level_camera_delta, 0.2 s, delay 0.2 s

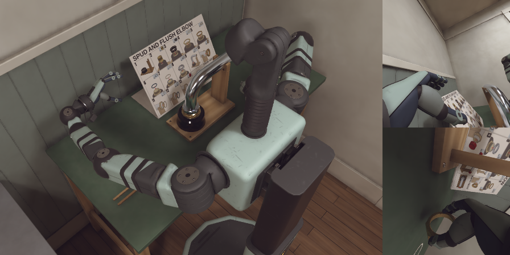R 277 1181 1144, 58 58 57, -71 1 71, 58, tips 12 4 105, 20 71 106, 5 78 105, -9 36 47. L -265 946 930, 83 39 39, -5 76 -65, 76, tips 13 5 104, 18 -84 106, 3 -83 105, -10 -83 102. Base. Camera 2013, 0 79 62, 100 0 0

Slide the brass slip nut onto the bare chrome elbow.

R498499500500500500485t500522498i499493500m500484498r500500500 L499500500500500500501t500500500i500501499m500500500r500501500 B500500500
